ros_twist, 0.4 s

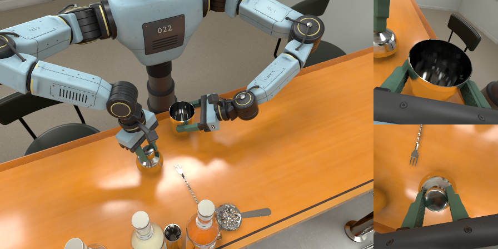R 426 -173 1085, 21 14 -97, 55 -83 0, 36. L 338 -36 1071, -39 -84 -37, -91 42 0, 76. Camera 863 -238 1841, -53 22 -82, 38 93 1

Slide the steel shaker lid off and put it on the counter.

right_twist: {linear: {x: 0.006, y: -0.008, z: -0.052}, angular: {x: 0.00, y: 0.00, z: 0.00}}
right_gripper: {position: 0.026}
left_twist: {linear: {x: 0.000, y: 0.000, z: 0.000}, angular: {x: 0.00, y: 0.00, z: 0.00}}
left_gripper: {position: 0.066}
